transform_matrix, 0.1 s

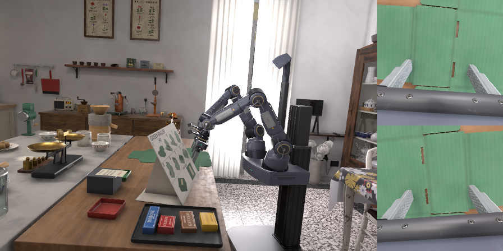R 531 -142 32, 34 -5 -94, -17 -99 0, 100. L 574 125 34, 34 -6 -94, -16 -99 1, 100. Base. Camera 866 1660 463, -16 -98 -15, -99 15 6
right matrix: 0.927 -0.166 0.337 0.531 -0.157 -0.986 -0.054 -0.142 0.341 -0.003 -0.940 0.032; gripper: 0.100
left matrix: 0.926 -0.163 0.340 0.574 -0.151 -0.987 -0.061 0.125 0.345 0.005 -0.939 0.034; gripper: 0.100
base: 0.000 0.000 0.000

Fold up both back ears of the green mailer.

right matrix: 0.927 -0.166 0.336 0.531 -0.157 -0.986 -0.054 -0.143 0.340 -0.003 -0.940 0.029
left matrix: 0.926 -0.163 0.340 0.574 -0.153 -0.987 -0.055 0.125 0.344 -0.001 -0.939 0.030
